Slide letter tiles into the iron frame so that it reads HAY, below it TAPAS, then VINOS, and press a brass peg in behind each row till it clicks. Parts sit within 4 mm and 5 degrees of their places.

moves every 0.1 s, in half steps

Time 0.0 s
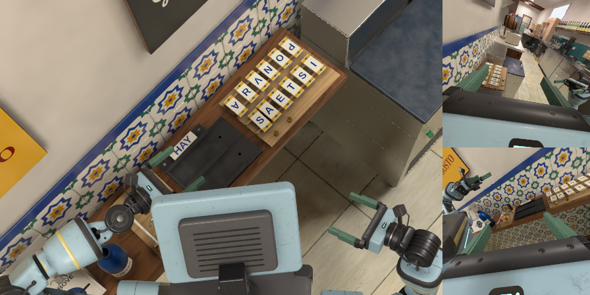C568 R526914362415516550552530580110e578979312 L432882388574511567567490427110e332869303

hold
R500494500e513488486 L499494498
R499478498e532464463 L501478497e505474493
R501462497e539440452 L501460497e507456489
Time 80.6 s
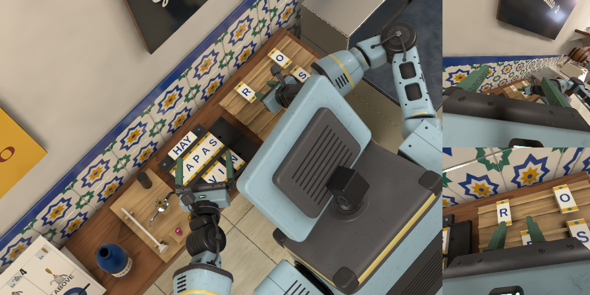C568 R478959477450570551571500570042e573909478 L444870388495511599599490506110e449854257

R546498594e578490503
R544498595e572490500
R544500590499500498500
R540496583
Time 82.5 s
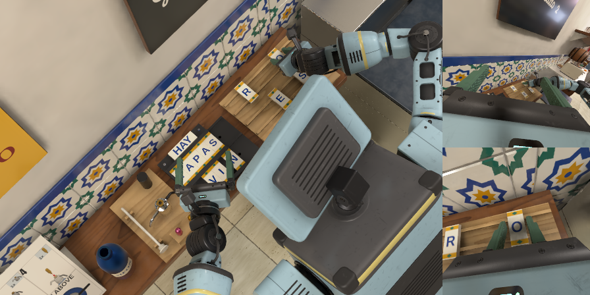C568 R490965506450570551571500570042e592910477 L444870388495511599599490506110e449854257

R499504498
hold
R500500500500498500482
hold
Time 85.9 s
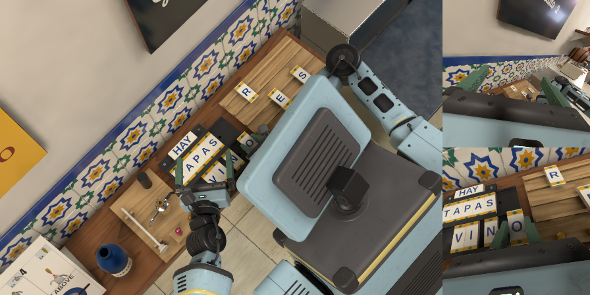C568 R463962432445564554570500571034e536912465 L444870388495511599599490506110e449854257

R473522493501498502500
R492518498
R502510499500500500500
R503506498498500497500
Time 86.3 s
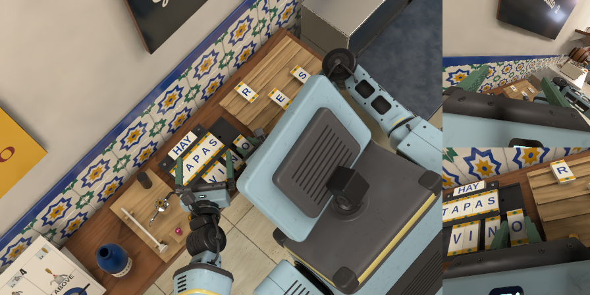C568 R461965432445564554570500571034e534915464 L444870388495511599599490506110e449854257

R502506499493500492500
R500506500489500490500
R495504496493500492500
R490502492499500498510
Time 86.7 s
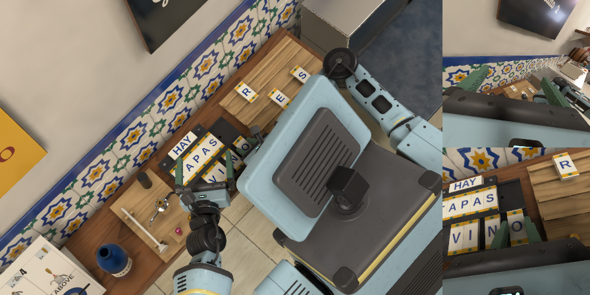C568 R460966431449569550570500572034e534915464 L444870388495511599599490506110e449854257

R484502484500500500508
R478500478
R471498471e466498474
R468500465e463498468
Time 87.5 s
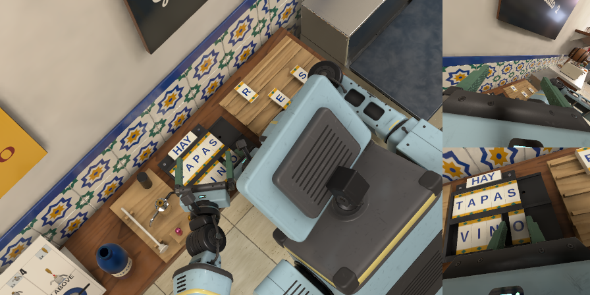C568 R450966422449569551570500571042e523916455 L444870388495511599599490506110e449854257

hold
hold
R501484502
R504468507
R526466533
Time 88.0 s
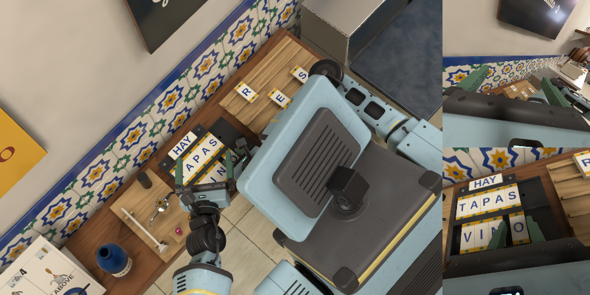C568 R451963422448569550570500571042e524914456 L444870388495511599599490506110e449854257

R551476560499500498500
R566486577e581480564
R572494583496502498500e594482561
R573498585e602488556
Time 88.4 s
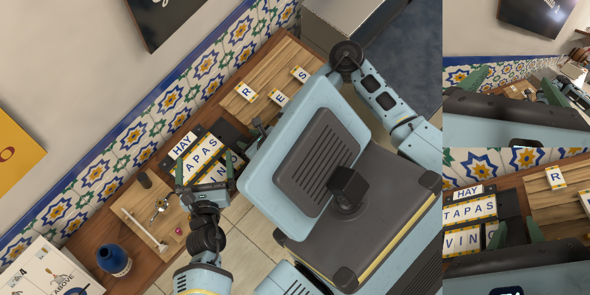C568 R464959437449570550570500571042e541910468 L444870388495511599599490506110e449854257

R571498586498500497500e610490549
R574502587498500497500e617492541
R574498587e620490532
R573498585498502497500e623492523
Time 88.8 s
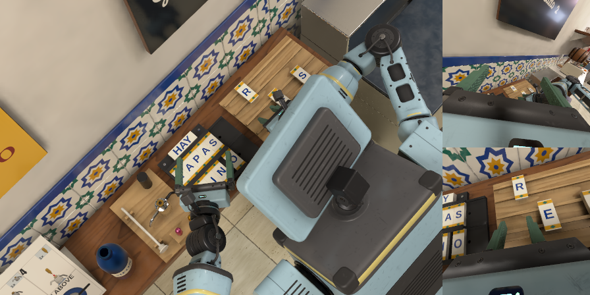C568 R480959456450572549570500571042e566908477 L444870388495511599599490506110e449854257

R573498585e624490513
R573496585496502498500
R573500585
R570498584499500498500
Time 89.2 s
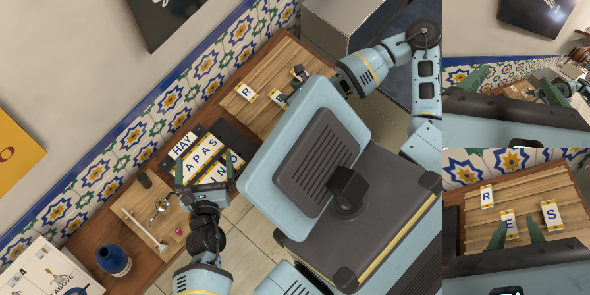C568 R497958474452574548571500570042e593907477 L444870388495511599599490506110e449854257

R564498578499500498500
R548498558
R530500536499502498500e542492489
R515500517
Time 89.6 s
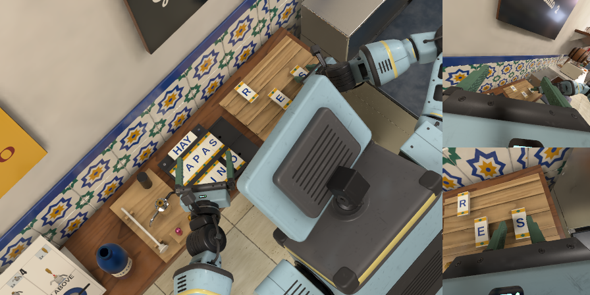C568 R508958486453575547571500570042e609907473 L444870388495511599599490506110e449854257

R504498507
R501500502
R500500500500500500500
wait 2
R500500500
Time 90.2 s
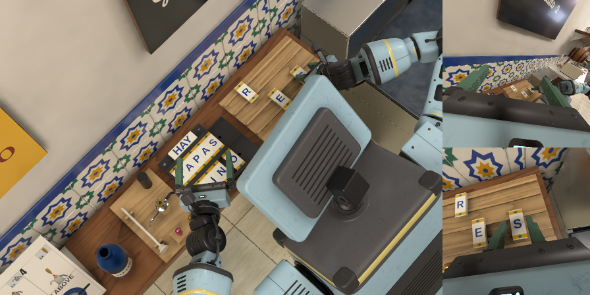C568 R508958487454575547571500570042e609906473 L444870388495511599599490506110e449854257

hold
R496508505
R489516509
R489524509
R492528507500498500500
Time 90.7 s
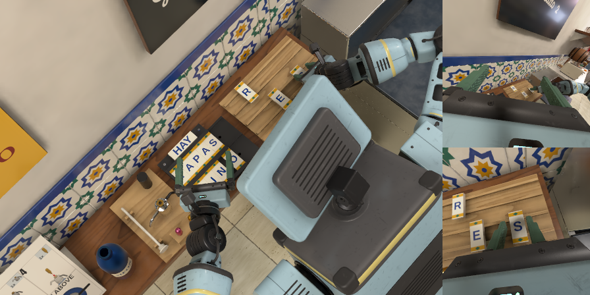C568 R507961489454575548571500570042e607907474 L444870388495511599599490506110e449854257

R497524502
R500516500
R500508500
hold
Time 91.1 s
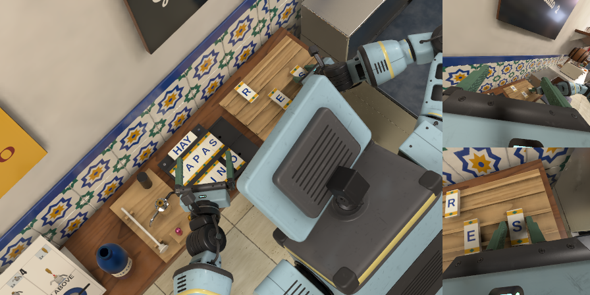C568 R506965489453575547571500571042e607909474 L444870388495511599599490506110e449854257

R500500500
R500500500500500500483
hold
hold
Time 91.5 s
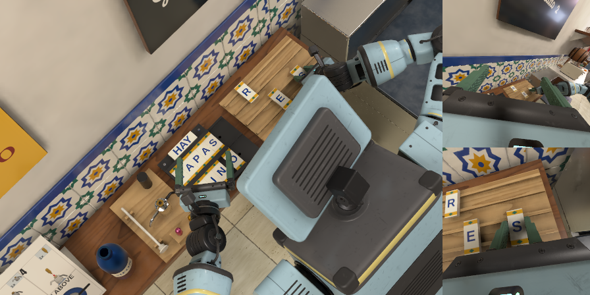C568 R506965489453575547571500571034e607909474 L444870388495511599599490506110e449854257

hold
R500498500
R500486500
R497474495
R483472471
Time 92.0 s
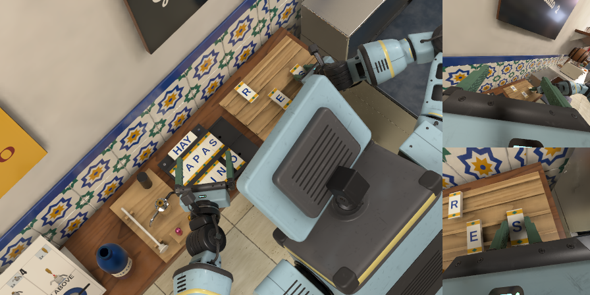C568 R506962489453575547571500571034e607908474 L444870388495511599599490506110e449854257

R465476444501500502500e454492513
R450486427e427490517
R445496418503500501500
R445500414504500502500
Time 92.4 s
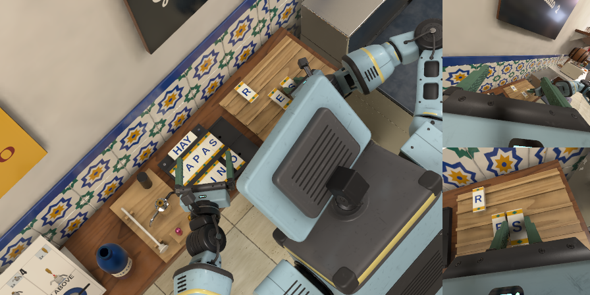C568 R496959474452574548571500571034e593907477 L444870388495511599599490506110e449854257

R444500412
R444502412502498503500e389506496
R444502412504498502500e387504489
R445500414504500502500e388508482
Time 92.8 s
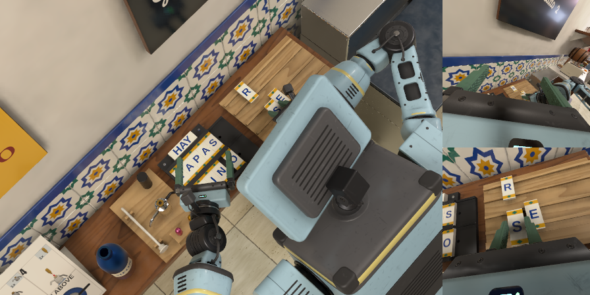C568 R484959455450571549570500571034e569908477 L444870388495511599599490506110e449854257

R445500414502500503500e390510474
R447500417e394508465
R451500424502498503500e405508461
R463500445
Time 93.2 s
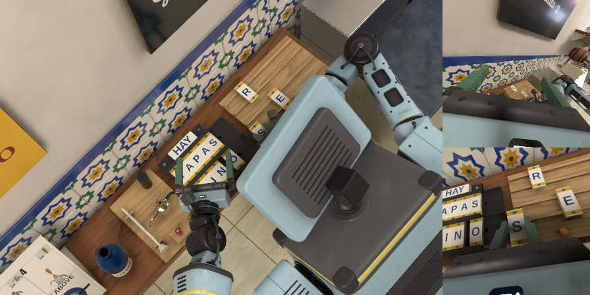C568 R472959438449570550570500571034e546910471 L444870388495511599599490506110e449854257

R478500466501500502500
R491500484
hold
hold
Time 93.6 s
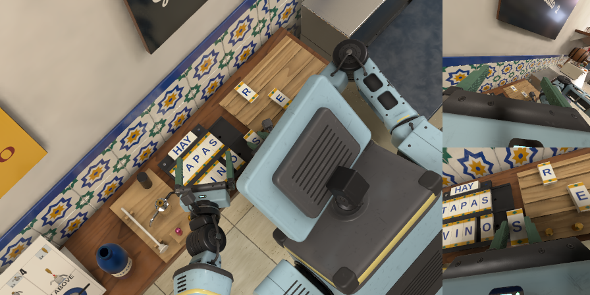C568 R469959433448569550570500571034e541911468 L444870388495511599599490506110e449854257

R500500500
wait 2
R487504498
R472510496
R461518493
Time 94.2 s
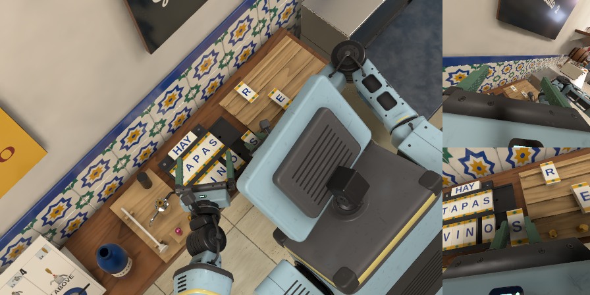C568 R466960433448569550570500571034e539912467 L444870388495511599599490506110e449854257

R458522492500498500500
R472520496
R490516499
R502510499500500500500
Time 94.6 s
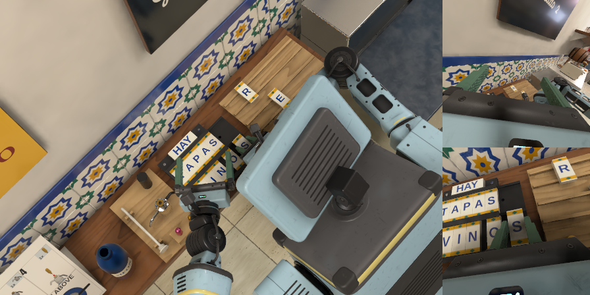C568 R460965432448569550570500572034e535915464 L444870388495511599599490506110e449854257

R503506498498500497500
R501506497493500492500
R499506498489500490500
R498504501493500492500
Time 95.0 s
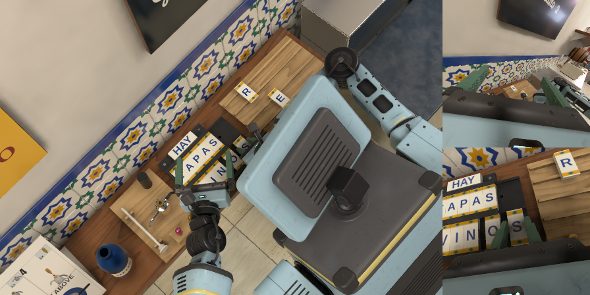C568 R460966432451574547570500572034e535915464 L444870388495511599599490506110e449854257

R499502503498500497510
R500500500500500500508
hold
hold
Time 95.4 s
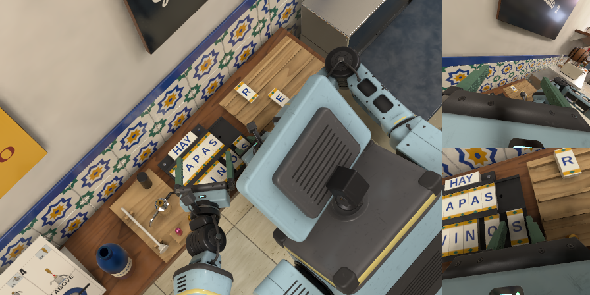C568 R460966432452575546570500572042e535915465 L444870388495511599599490506110e449854257

R500500500498500501500
R499496498490500511500e518500510
R495492496481500518500
R490492492482500517500
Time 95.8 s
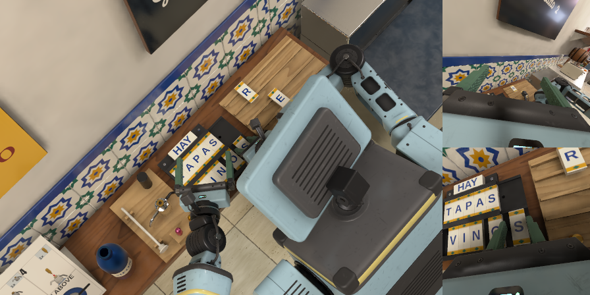C568 R459965431446574540569512571042e539916466 L444870388495511599599490506110e449854257

R485498483488500512500
R475500473494500506500
R469498467495500503500
R470498469
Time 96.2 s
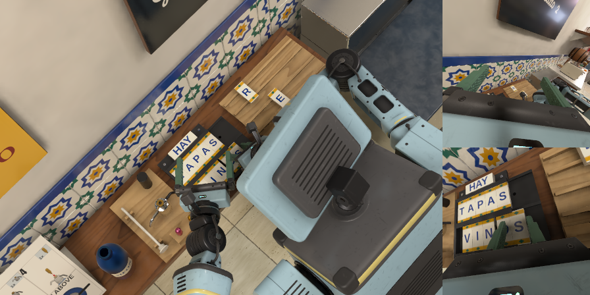C568 R454965426443574536569519570042e536918464 L444870388495511599599490506110e449854257

R474500471
R480500477e474496483
R486500485
hold
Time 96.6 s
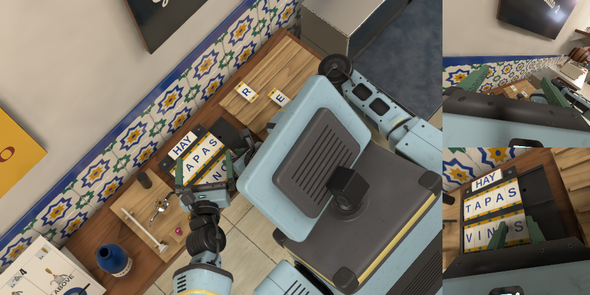C568 R450965422443574536569519570042e531918461 L444870388495511599599490506110e449854257

hold
hold
R500486500
R504472502498500497486
R521468513485506479500
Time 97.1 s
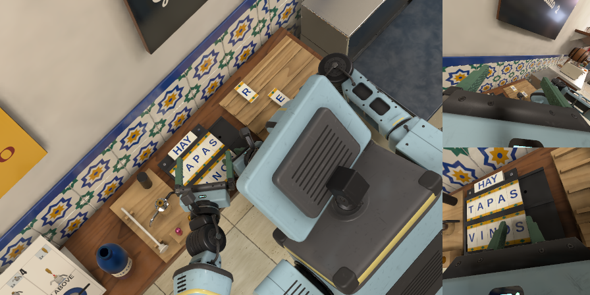C568 R450962422443574536569519570033e531917461 L444870388495511599599490506110e449854257

R542474520467514459500
R553482523456528449500
R556492521453540447500e509492507
R553496520456552452500
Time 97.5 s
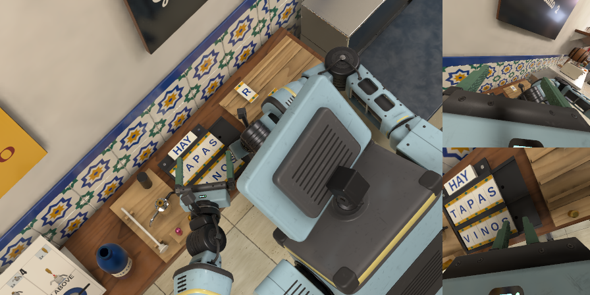C568 R461958426477596517585512551028e534914463 L444870388495511599599490506110e449854257

R553496523461562460500
R553498527474572476500
R551500532487580489500
R551504535495582496500
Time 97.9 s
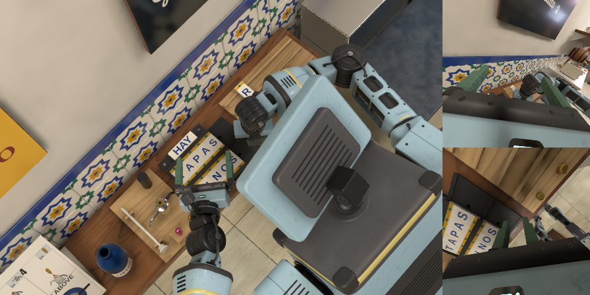C568 R472958431499600501600501499028e539916467 L444870388495511599599490506110e449854257

R551506535499584498500
R548510534502582499500
R544512532502574499500
R533510525500556500500
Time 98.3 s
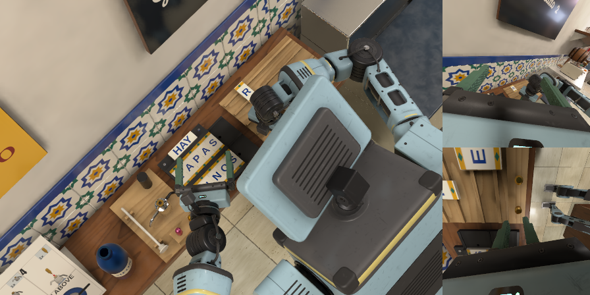C568 R483959439500600501582501443028e551918472 L444870388495511599599490506110e449854257

R521506516500536500500
R511502507500518500500
hold
hold
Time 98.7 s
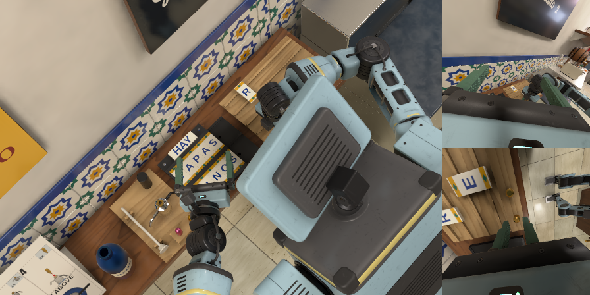C568 R486960441499600500571501430028e554919473 L444870388495511599599490506110e449854257

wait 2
R497512499499498498500
R497522499
R500528500
R502526499e503504501
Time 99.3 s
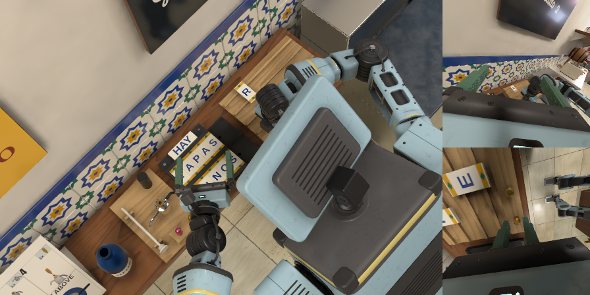C568 R485964441500600500572500430028e554921473 L444870388495511599599490506110e449854257

R500522500
R500514500
R500508500
hold
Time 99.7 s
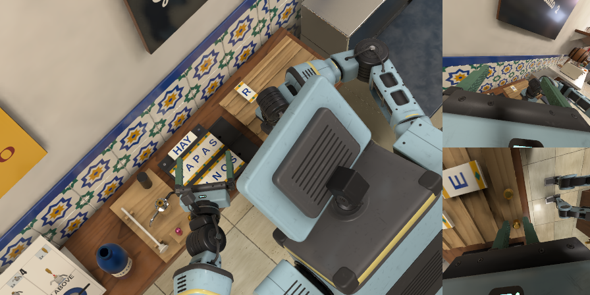C568 R486968441500600500572500430028e555922473 L444870388495511599599490506110e449854257

hold
R500500500500500500472
hold
hold
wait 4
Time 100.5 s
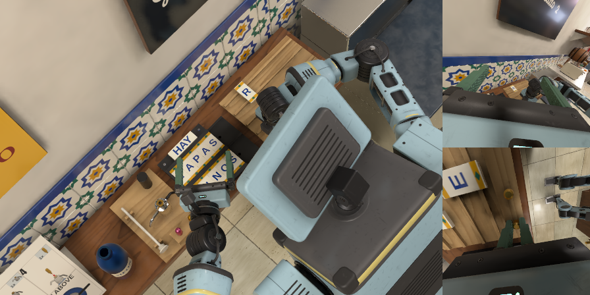C568 R486968441500600500572500430015e555922473 L444870388495511599599490506110e449854257

hold
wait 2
R500484500
R493470500
R464464498
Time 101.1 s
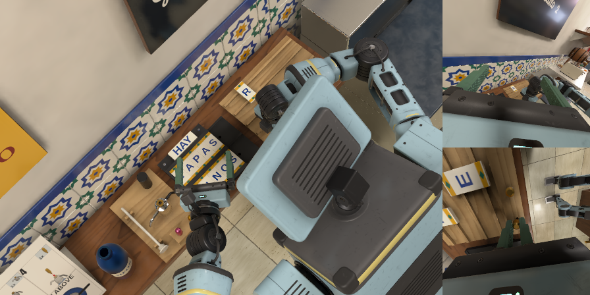C568 R484964441500600500572500430015e554920473 L444870388495511599599490506110e449854257

R433468497
R407478496
R394490497
R390496497
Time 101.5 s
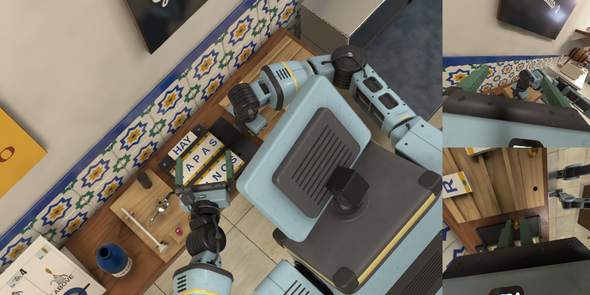C568 R464959440501600499572499430015e538917466 L444870388495511599599490506110e449854257

R390498497
R394498497502502503500
R407500496
R442508499
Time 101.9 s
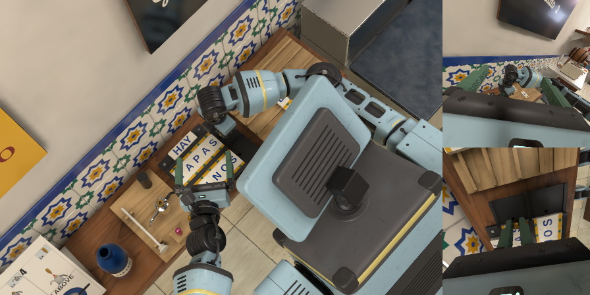C568 R443959440501600499571499430015e520913452 L444870388495511599599490506110e449854257

R475516501
R494516501
hold
hold
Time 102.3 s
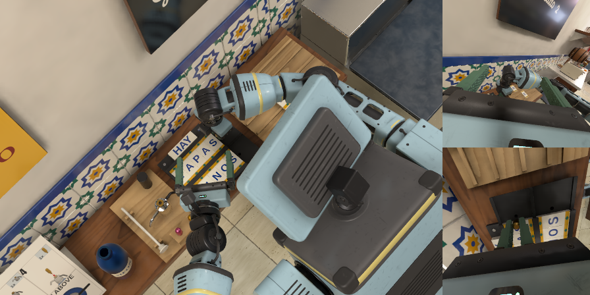C568 R442962440500600500571500430015e518914449 L444870388495511599599490506110e449854257

hold
hold
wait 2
R502508503
R506516506
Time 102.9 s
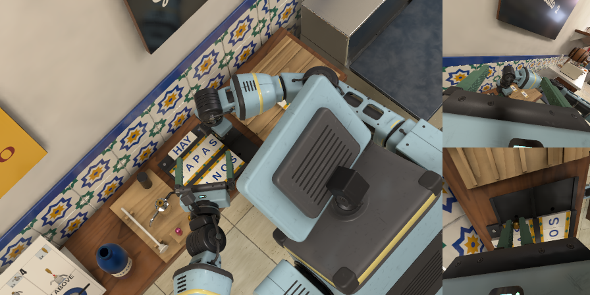C568 R442963440500600500571500430015e518914449 L444870388495511599599490506110e449854257

R505520504
R504516502
R500514500
R500512500
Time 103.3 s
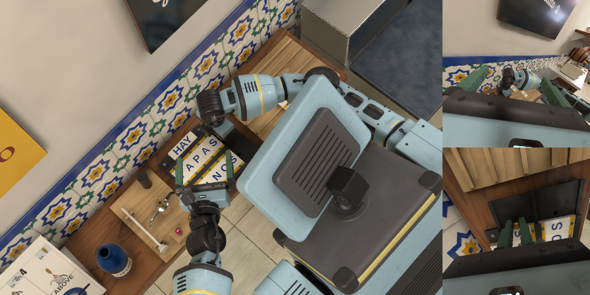C568 R442966441500600500571500430015e519916450 L444870388495511599599490506110e449854257

R500510500
R500510500
R500510500
hold
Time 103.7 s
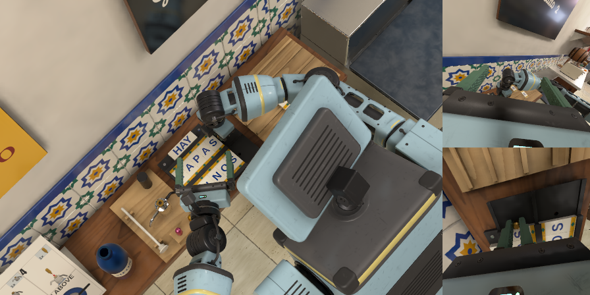C568 R442967441500600500571500430015e519917450 L444870388495511599599490506110e449854257

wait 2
R500510500
R500514500
R500518500
R500520500
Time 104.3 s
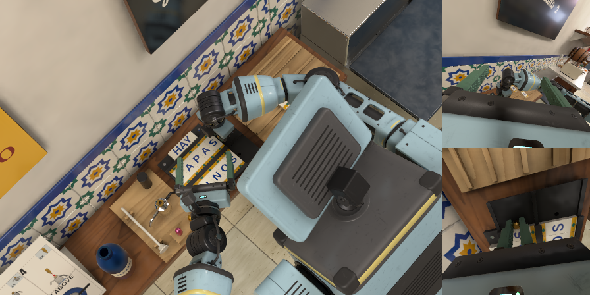C568 R442968441499600500571501430015e519917450 L444870388495511599599490506110e449854257

R500520500
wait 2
R500508500
R500502500
R500500500
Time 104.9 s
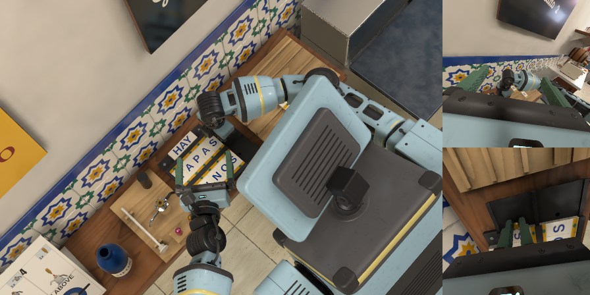C568 R442968441500600500571500430015e519917450 L444870388495511599599490506110e449854257

R500498500
hold
hold
R500498500500500500514
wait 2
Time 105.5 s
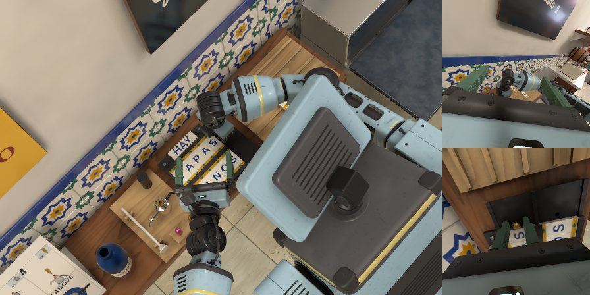C568 R442968441500600500571500430029e519917450 L444870388495511599599490506110e449854257

hold
R500492500
R500480500
R516468504
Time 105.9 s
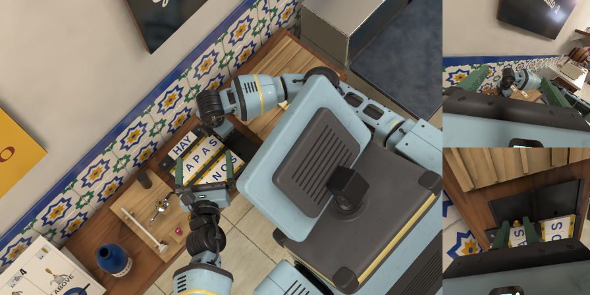C568 R443965441500600500571500430029e519916450 L444870388495511599599490506110e449854257

R544464509
R572470516
R591482521
R599492523
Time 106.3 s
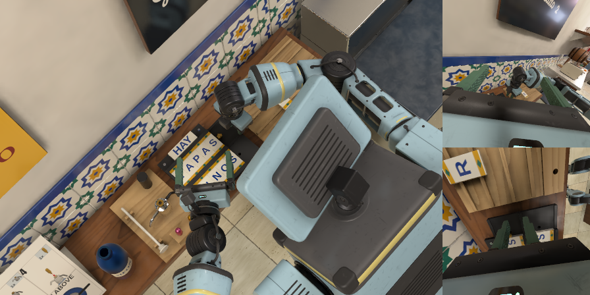C568 R459959444499600501571501430029e530915461 L444870388495511599599490506110e449854257

R604498523
R604500523
R604502523
R600504520
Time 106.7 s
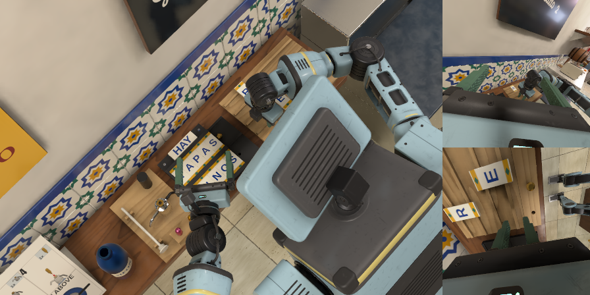C568 R481959448499600501571501430029e550917472 L444870388495511599599490506110e449854257

R595506521
R579508516
R554506510
R529502506
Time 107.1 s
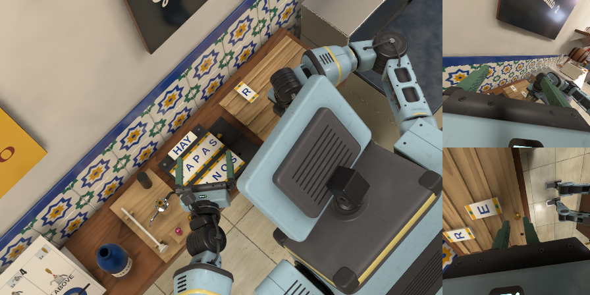C568 R496960451499600501571501430029e566919476 L444870388495511599599490506110e449854257

R511502503
R503502501
hold
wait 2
R500510500
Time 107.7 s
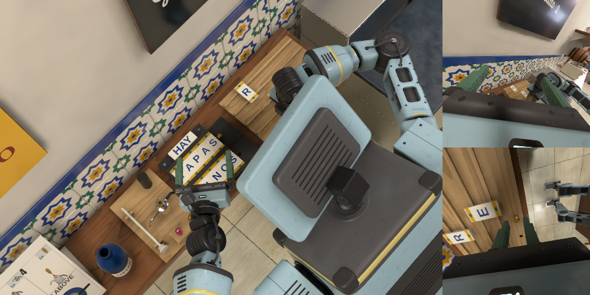C568 R496960451500600500571500430029e568919476 L444870388495511599599490506110e449854257

R501520502499498498500
R501526502e502504499
R498524501
R500520500
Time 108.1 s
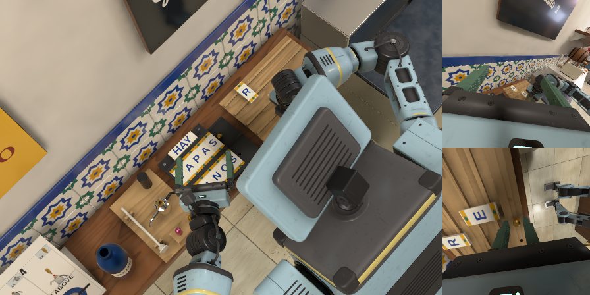C568 R496965452501600500572500430029e568920476 L444870388495511599599490506110e449854257

R500518500
hold
hold
hold
R500500500500500500472
